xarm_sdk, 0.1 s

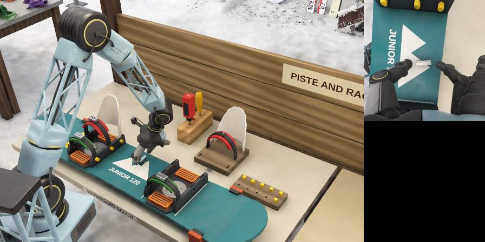R 557 -98 96, 7 41 -91, 97 -23 -3, 59, tips 0 -42 176, 30 125 157, 0 40 178, -30 123 159. Base. Camera -652 -810 1239, 75 33 -58, 36 -93 -6
arm.set_servo_cartesian([556.5, -98.4, 96.3, -178.2, -24.2, 75.8])
arm.set_gripper_position(330)
arm.move_thumb(0.0, -42.4, 175.7)
arm.move_index(30.3, 125.0, 156.5)
arm.move_middle(0.0, 40.0, 177.9)
arm.move_ring(-30.3, 122.8, 158.8)
base.move(0.0, 0.0, 0.0)

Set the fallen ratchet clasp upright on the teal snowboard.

arm.set_servo_cartesian([557.1, -96.5, 97.6, -178.8, -11.5, 77.5])
arm.set_gripper_position(326)
arm.move_thumb(0.0, -42.0, 175.7)
arm.move_index(30.3, 124.3, 156.4)
arm.move_middle(0.0, 40.4, 178.2)
arm.move_ring(-30.3, 124.8, 156.6)
